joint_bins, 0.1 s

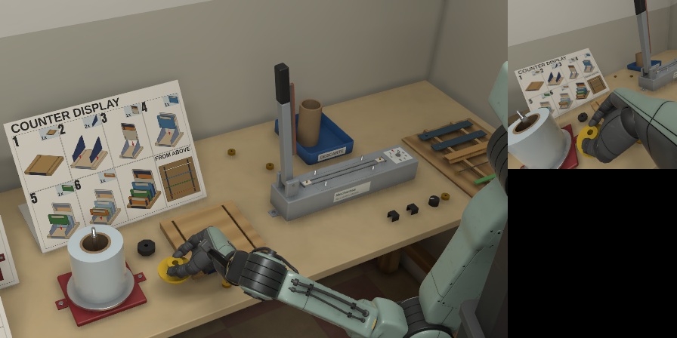R joints -88 9 113 -47 -82 110, 261 562 109, 20 75 -63, 97 -26 0, 11, tips 19 35 148, 21 78 150, 8 52 81, -14 49 72. Torso joints 574. Camera -740 520 1101, 80 -8 -60, -7 -100 4

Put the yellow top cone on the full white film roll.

130 138 127 130 122 120 0 128 128 128 128 128 128 128 128 127 128 128 128 128
